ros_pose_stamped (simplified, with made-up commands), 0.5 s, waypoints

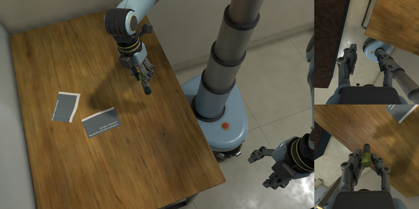R 352 -213 923, 3 23 -97, -3 -97 -23, 23. L 517 189 1015, 3 -21 -98, -42 -89 18, 50. Camera 768 28 1670, -42 -19 -89, -41 91 0
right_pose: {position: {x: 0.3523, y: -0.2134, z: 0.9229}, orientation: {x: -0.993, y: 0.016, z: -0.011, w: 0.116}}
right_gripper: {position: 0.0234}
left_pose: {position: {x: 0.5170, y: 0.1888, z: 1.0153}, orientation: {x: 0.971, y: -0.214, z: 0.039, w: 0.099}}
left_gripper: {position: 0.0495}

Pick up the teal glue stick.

right_pose: {position: {x: 0.4776, y: -0.1007, z: 1.0030}, orientation: {x: -0.948, y: 0.022, z: -0.025, w: 0.317}}
right_gripper: {position: 0.0004}
left_pose: {position: {x: 0.5328, y: 0.1229, z: 1.0302}, orientation: {x: 0.861, y: -0.444, z: 0.135, w: 0.209}}
